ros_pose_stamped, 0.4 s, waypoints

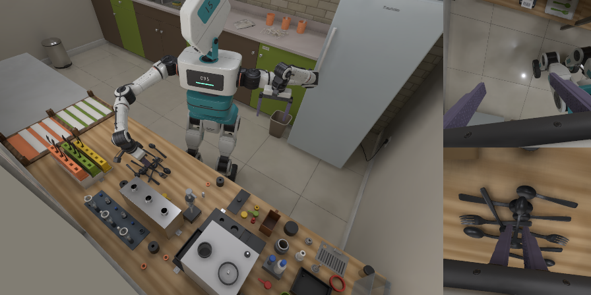R 527 -225 52, -24 10 -97, -38 -93 0, 20. L 199 380 264, 0 0 -100, 0 -100 0, 128. Base. Camera 1148 314 1016, -65 -13 -75, -24 97 4
right_pose: {position: {x: 0.5271, y: -0.2255, z: 0.0517}, orientation: {x: -0.973, y: 0.190, z: 0.129, w: 0.027}}
right_gripper: {position: 0.0199}
left_pose: {position: {x: 0.1994, y: 0.3796, z: 0.2638}, orientation: {x: 1.000, y: 0.001, z: 0.000, w: 0.000}}
left_gripper: {position: 0.1280}
base: {forward: 0.0000, left: 0.0000, turn_left: 0.000}

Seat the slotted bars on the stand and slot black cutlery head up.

right_pose: {position: {x: 0.5268, y: -0.2264, z: 0.0239}, orientation: {x: -0.973, y: 0.190, z: 0.129, w: 0.027}}
right_gripper: {position: 0.0000}
left_pose: {position: {x: 0.2000, y: 0.3800, z: 0.2636}, orientation: {x: 1.000, y: 0.001, z: 0.000, w: 0.000}}
base: {forward: -0.0001, left: 0.0001, turn_left: 0.000}
